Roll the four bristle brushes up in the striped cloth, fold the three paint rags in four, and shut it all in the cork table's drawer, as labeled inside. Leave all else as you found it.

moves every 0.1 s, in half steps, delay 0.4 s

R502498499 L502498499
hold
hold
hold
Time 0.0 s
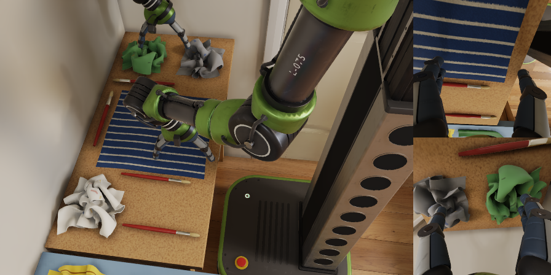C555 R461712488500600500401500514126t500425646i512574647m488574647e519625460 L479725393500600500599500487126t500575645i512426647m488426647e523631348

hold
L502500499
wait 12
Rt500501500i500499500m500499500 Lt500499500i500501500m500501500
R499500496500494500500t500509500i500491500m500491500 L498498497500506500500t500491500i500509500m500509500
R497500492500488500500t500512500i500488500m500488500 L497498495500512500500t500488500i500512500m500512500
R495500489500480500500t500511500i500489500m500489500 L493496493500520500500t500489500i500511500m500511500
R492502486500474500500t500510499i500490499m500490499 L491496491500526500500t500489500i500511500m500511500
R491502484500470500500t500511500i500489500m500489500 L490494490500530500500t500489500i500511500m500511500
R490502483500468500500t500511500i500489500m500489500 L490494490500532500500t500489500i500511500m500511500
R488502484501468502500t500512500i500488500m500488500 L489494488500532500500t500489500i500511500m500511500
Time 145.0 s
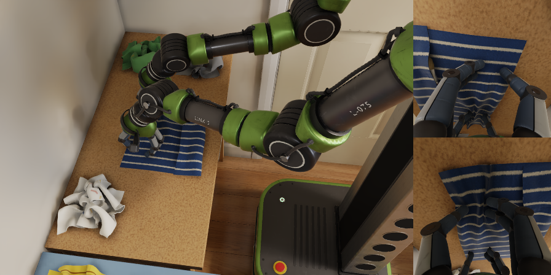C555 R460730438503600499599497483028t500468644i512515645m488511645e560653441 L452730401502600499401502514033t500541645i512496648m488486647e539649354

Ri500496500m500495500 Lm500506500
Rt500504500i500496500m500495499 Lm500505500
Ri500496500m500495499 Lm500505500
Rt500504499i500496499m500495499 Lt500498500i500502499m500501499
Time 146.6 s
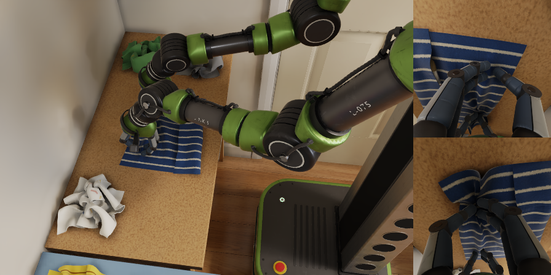C555 R460730438503600499599497483000t500481643i512500644m488496644e560653441 L452730401502600499401502514008t500529644i512505644m488504644e539649354

Lt500494500
Lt500494500
Lt500494500
Lt500494500
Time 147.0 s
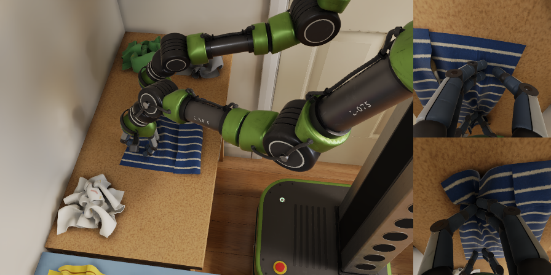C555 R460730438503600499599497483000t500483644i512499644m488495645e560653441 L452730401502600500401502514009t500527646i512500647m488500646e539649354

Lt500494499
Lt500493499
R503502500 Lt500493499
L502502499
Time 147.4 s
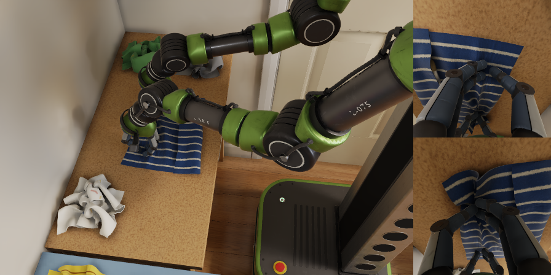C555 R460730438503600499599497483000t500484643i512497644m488495644e560653441 L452730401501600500401501514004t500521646i512500647m488500647e539649354

Lt500495500
R502502499 L502504499t500495500
R502504499 Lt500494500
L504504499t500497498i500502499m500502499
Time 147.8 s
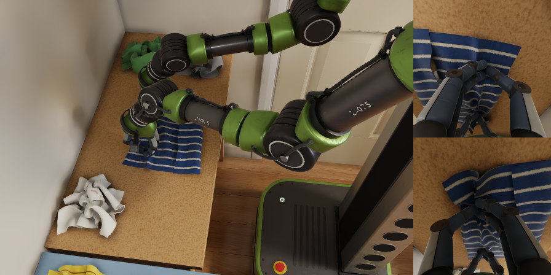C555 R460730438503600499599497483000t500484643i512497644m488495644e560653441 L452730401502600499401502514000t500514646i512500647m488500647e539649354

Lt500493497i500504498m500504498
Lt500491496i500506497m500506497
hold
hold
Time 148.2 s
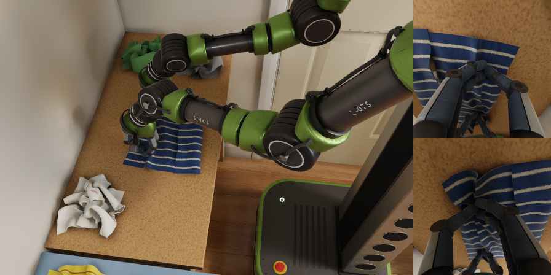C555 R460730438503600499599497483000t500483643i512497644m488494644e560653441 L452730401501600500401501514000t500512646i512500647m488500647e538649354

hold
Rt500508497i500495498m500496497 Lt500488494i500509495m500509495
Rt500516493i500489494m500490493 Lt500480489i500515491m500515491
Rt500519491i500487493m500487492 L502504499t500477486i500518489m500518489
Lt500478487m500517490
L502502499
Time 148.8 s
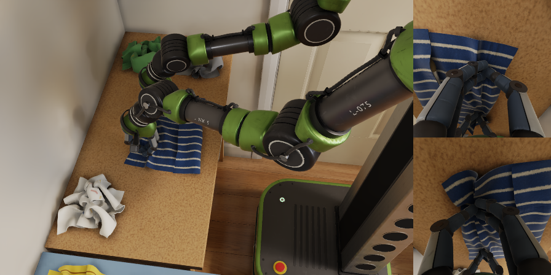C555 R460730438502600499599497483000t500483643i512497643m488494644e560653441 L452730401501600500401501514000t500510645i512502646m488502646e538649354

R500502500i500490494 Lt500480489
L502504499i500516491
hold
hold
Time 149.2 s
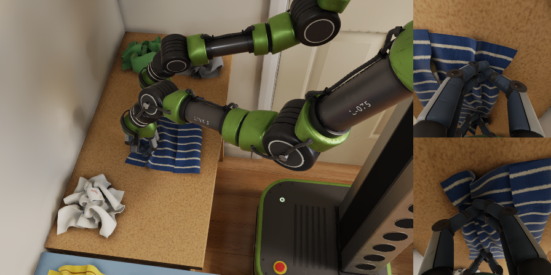C555 R460731438503600499599497483000t500488642i512493642m488492642e560653441 L452731401502600499401502514000t500506643i512504645m488504644e538649354

hold
R502504499 Lm500515491
hold
hold
R500502500
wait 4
L502502499
hold
hold
L502504499
hold
hold
hold
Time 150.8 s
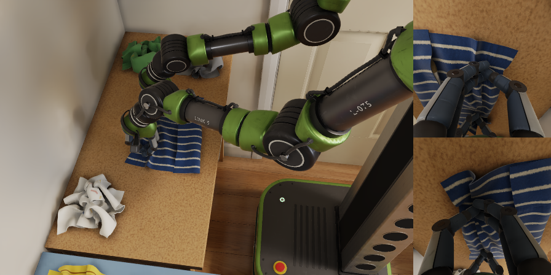C555 R460731438502600499599497483000t500488642i512493642m488492642e560653441 L452731401501600499401502514000t500506643i512504644m488504644e538649354

hold
R500500500 L500500500
R500496500 L500496500
R500490500 L497490500
R498484501 L497484500
R497478500 L497480500
R499476498 L500478500
R499476498t500515493 L499478498
R497478500t500495504i500507505m500508504 L497478500
Rt500496504 Lt500484491i500509493m500509493
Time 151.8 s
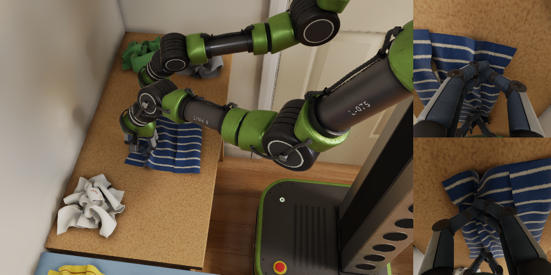C555 R460729438503600499599497483000t500488641i512493642m488493643e560653441 L452729401502600499401502514000t500506643i512504645m488504644e538649354

Rt500498503 L500490500t500490495i500504496m500504496
Rt500502501 Lt500496498i500499498m500499499
Rt500504500i500501500 Lt500503501i500495501m500495501
Rt500504500 Li500496501
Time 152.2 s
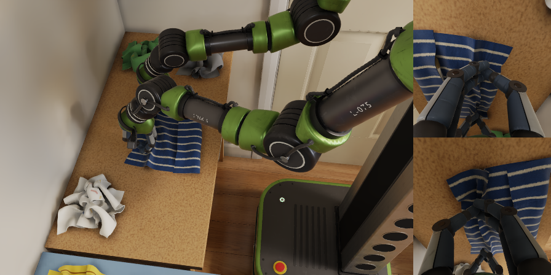C555 R459726438503600499599497483000t500487643i512495644m488495644e560653441 L451726401502600499401502514000t500506643i512504645m488504644e539649353

Rt500499500i500513500m500513500 Lt500504501i500496501m500496501
R502496499t500490500i500520500m500521500 L502496499t500512502i500486503m500486503
R502494499t500481500i500521500m500526500 L504494499t500525503i500472503m500471503
R502492499501500502500t500475500i500525500m500528500 L506492498t500529501i500469501m500468501
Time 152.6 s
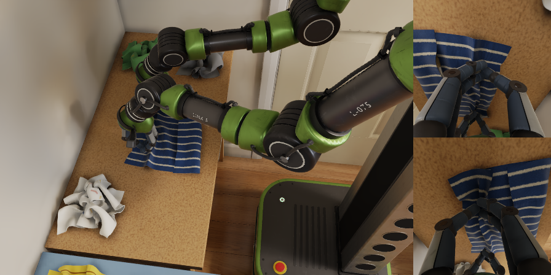C555 R459725438503600499599497483000t500488645i512500647m488500646e560653441 L451725401502600499401502514000t500507643i512499645m488499645e539649353

R502490499i500523500m500521500 L509490499i500474499m500474499
R502488499t500489500 L509488499501500502500
R502486499500500503500 L509488499
R503486500 L507488500t500501500m500498500
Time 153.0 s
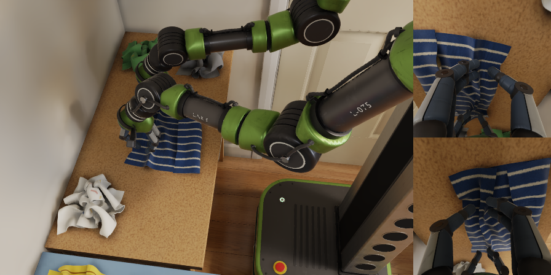C555 R459725438503600499599497483027t500476645i512518646m488521647e560653441 L451725401502600500401502514025t500524646i512481648m488481648e539649353

R504488499 L509488499t500499500i500499500
R504488499501502502500 L509488499i500501500
R503488498 L509488499500500503500i500501500
R502490499501500502500 L506490498
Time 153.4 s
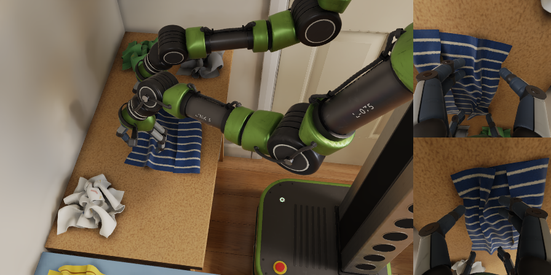C555 R459723438501600500599499483059t500461645i512537646m488537646e561654441 L453723401501600500401501514061t500540645i512462647m488462647e541650352

R502492499501500502500 L504490499
hold
hold
hold
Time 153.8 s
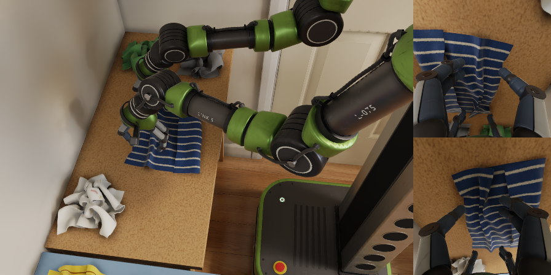C555 R459721438501600500598499483060t500461645i512538646m488538646e562654441 L454722401500600500401500514060t500539645i512462647m488462647e542651352

R497502500 L497502500
R494506499499500498500 L493506500500500497500
R488512501499500496500 L486512500499500496500
R487516502498500494500 L481516501500500493500
R485520503500500493500 L478518503500500493500
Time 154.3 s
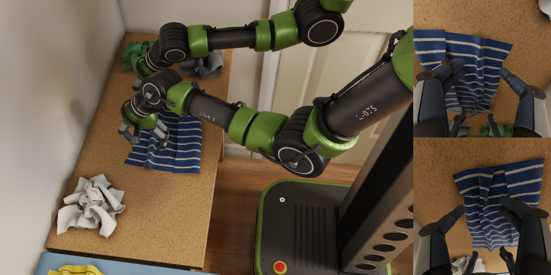C555 R459721438500600500598500483060t500461645i512538646m488538646e562654441 L454721401500600500401500514060t500539645i512462647m488462647e543651351

R487522502498500494500 L480522502500500493500
R491524501499500496500 L485524503
R496524501 L491526501
R500522500 L497524500
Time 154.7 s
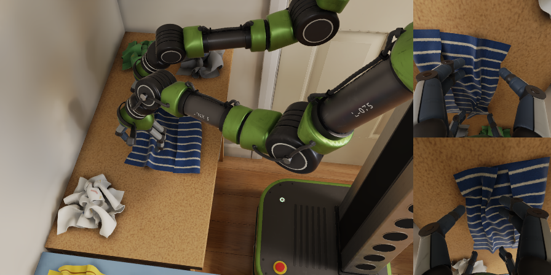C555 R457723438502600500598498483060t500461645i512538646m488538646e559653441 L451723401503600500401503514060t500539645i512462647m488462647e540650353

R502518499 L499518498
L502512499
hold
hold
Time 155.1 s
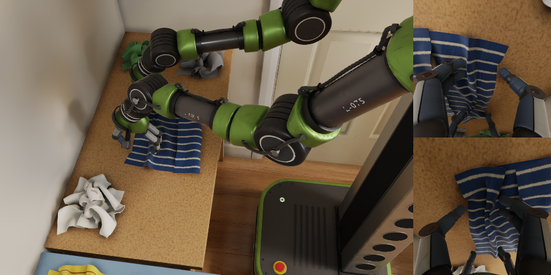C555 R456727439505600499598495483060t500461645i512538646m488538646e555652441 L449727402505600499401505514060t500539645i512462647m488462647e535647355

hold
hold
R502500499
L502500499
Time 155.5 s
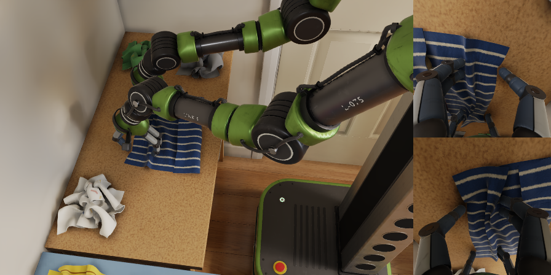C555 R456729438505600499598495483060t500461645i512538646m488538646e554652441 L449729402505600499401505514060t500539645i512462647m488462647e533646356

R502502499 L502502499
L502504499
L502504499
R502500499 L502506499
R502502499
L503504498t500501501
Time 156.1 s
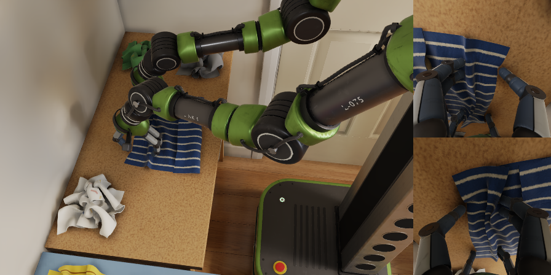C555 R456730438505600499598495483060t500461645i512538646m488538646e554652441 L449730402505600499401505514060t500539645i512462647m488462647e533646356

L503502498
hold
R503502500 Lt500502501
hold
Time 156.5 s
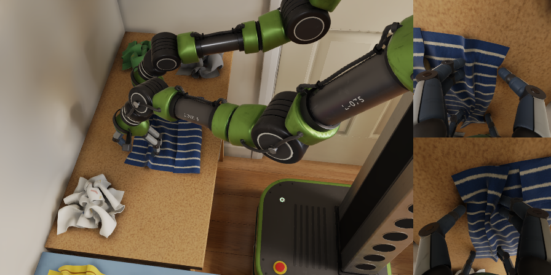C555 R456730438505600499598495483060t500461645i512538646m488538646e554651440 L448730402505600500401505514059t500538645i512462647m488462647e533646356

hold
Rt500508500i500492500m500492500 L504504499t500492500i500508500m500508500
R504502499t500512500i500488500m500488500 L506504498t500488500i500512500m500512500
R507502500500500497500t500512500i500488500m500488500 L508504497499500496500i500512500m500512500
R512502499499500496500t500512500i500488500m500488500 L512504496t500487500i500512500m500512500
R513502498498500494500t500503500i500498500m500498500 L517504496498500494500t500496499i500502500m500503500
R516502498498500494500t500514496i500491497m500491497 L518504497498500494500t500486496i500509498m500509498
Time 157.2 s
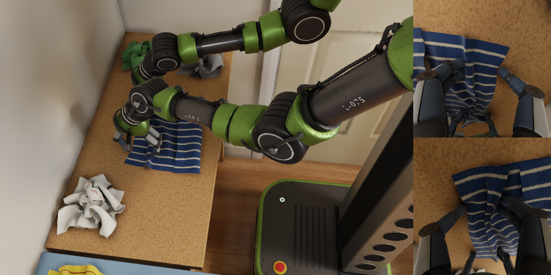C555 R455730438504600499598496483055t500463645i512535647m488535647e554652441 L448730402504600500401504514055t500537646i512465647m488465647e533646356

R516502498498500494500t500524491i500484494m500484494 L518504497498500494500t500476491i500516494m500516494
R515502497t500528489i500480493m500480493 L515502497498500494500t500472488i500521492m500521492
R512500496499500496500i500484495m500484495 L515500497498500494500t500479491i500517494m500517494
R512500496499500496500t500508498i500491498m500491498 L513498498t500492498i500509498m500509498
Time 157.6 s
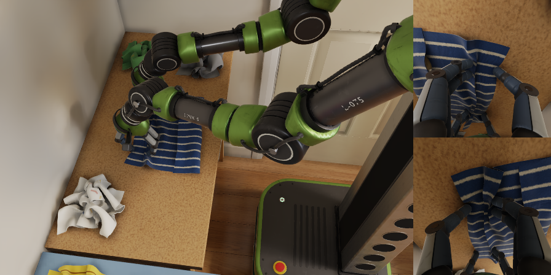C555 R456730438506600499598494483036t500471646i512524647m488524647e554652441 L449730402506600499401506514036t500529646i512476647m488476647e534646356

R512500499499500496500t500500502i500497501m500496500 L512500496499500496500t500500502i500502501m500502501
R510500500t500497504i500501502m500499502 L510502497t500503504i500500502m500500502
R509502499500500497500t500495504i500502502m500501502 L506502498500500497500t500504504i500498502m500499502
Rt500495504i500503503m500502502 L504502499t500505503i500498502m500498502
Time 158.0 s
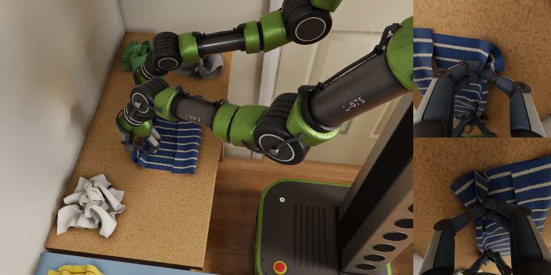C555 R458730438508600498598492483000t500495637i512508641m488509641e555652441 L452730401509600499401509514000t500506637i512492641m488491641e534647356

Rt500495503i500503502 Lt500504503i500498502
Rt500495503i500502502 Lt500504502m500498501
Rt500485504i500510502m500510502 Lt500505503i500499501
R500500500500500500500t500483504m500510502 L500500500
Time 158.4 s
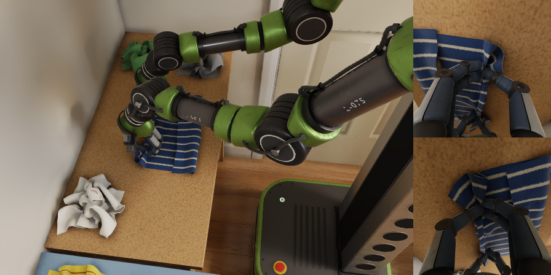C555 R460730438510599498598490483000t500493641i512508643m488508644e555652441 L453730401510599498402511514000t500508641i512491644m488491644e535647356

Rt500482504 Lm500499501
Rt500485503
Rt500487503 Lt500503501
R500502500 Lm500501500
